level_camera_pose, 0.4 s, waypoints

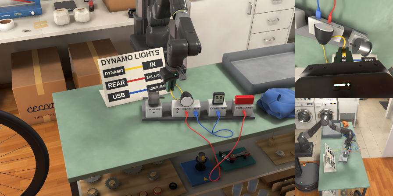R 94 883 1296, -8 98 17, -89 0 -45, 11. Base. Camera 1041, -1 59 81, 100 1 0
R524721574492598517411500455011 B500500500

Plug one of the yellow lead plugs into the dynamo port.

R517724553498598518401500489000
